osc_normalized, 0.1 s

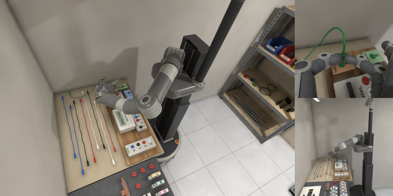R 440 -260 982, -32 -82 -48, -94 32 7, 4, tips 0 -17 159, 30 94 176, 0 11 161, -30 94 177. Base. Camera 624 668 1952, -34 -55 -76, -90 42 11

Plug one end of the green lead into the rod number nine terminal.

[-0.007, -0.018, -0.055, -0.008, 0.003, -0.004, 1.00, 0.000, 0.000, 0.000, 0.000, 0.000, 0.000, 0.000, -0.006, -0.006, 0.000, 0.000, 0.000, 0.000, 0.000, 0.000]
